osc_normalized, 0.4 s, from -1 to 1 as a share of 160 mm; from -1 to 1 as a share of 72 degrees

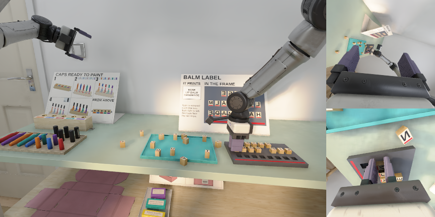R 243 -337 831, 0 0 -100, 95 30 0, 19. L 224 327 1194, 62 -66 -42, 27 -33 91, 94. Base. Camera -434 -331 1151, 89 38 -27, 39 -92 0

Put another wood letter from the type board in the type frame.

[0.002, 0.001, 0.001, 0.000, 0.000, 0.000, 0.28, 0.000, 0.000, 0.000, 0.000, 0.000, 0.000, -1.00, 0.000, 0.000, 0.000]
